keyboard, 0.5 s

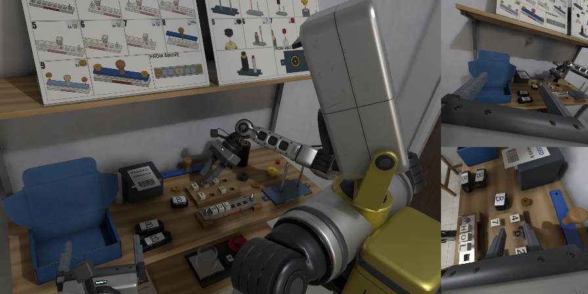R 18 705 952, -57 76 -33, -49 1 87, 37. L -173 512 447, -26 7 96, 97 4 26, 110. Base. Camera 774, 5 52 85, 100 -9 0

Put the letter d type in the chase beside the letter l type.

R> a2 f5 w2
